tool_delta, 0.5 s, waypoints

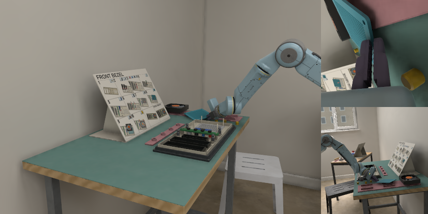R 256 335 1331, -40 49 77, 37 86 -35, 4. Base. Camera 352, 0 21 98, 100 0 0

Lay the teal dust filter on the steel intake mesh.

R502490494516498504496 B500500500
